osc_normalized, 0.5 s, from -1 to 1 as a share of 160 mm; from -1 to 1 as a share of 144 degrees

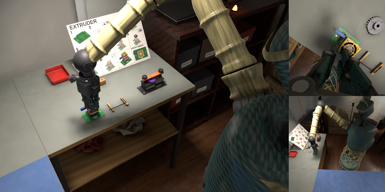R 695 -257 102, 1 0 -100, -35 -94 -1, 14. Base. Camera 293 447 895, 17 -71 -68, -97 -26 2

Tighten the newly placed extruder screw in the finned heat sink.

[-0.005, -0.017, 0.005, 0.000, -0.001, 0.064, 0.75, 0.000, 0.000, 0.000]
